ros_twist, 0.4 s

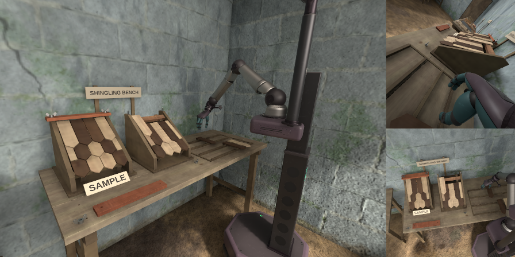R 586 -68 913, 6 0 -100, 18 98 1, 64, tips 15 7 125, 23 86 126, 6 86 126, -10 40 66, -22 39 59. Base. Camera -170 1168 1264, 55 -80 -25, -82 -57 4

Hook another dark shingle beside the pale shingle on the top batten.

twist: {linear: {x: -0.018, y: -0.146, z: -0.164}, angular: {x: 0.02, y: 0.10, z: 0.00}}
gripper: {position: 0.064}
thumb: {thumb_x: 0.000, thumb_y: 0.000, thumb_z: 0.000}
index: {index_x: 0.000, index_y: 0.000, index_z: 0.000}
middle: {middle_x: 0.000, middle_y: 0.000, middle_z: 0.000}
ring: {ring_x: 0.000, ring_y: 0.000, ring_z: 0.000}
little: {little_x: 0.000, little_y: 0.000, little_z: 0.000}
cmd_vel: {linear: {x: 0.000, y: 0.000}, angular: {z: 0.000}}
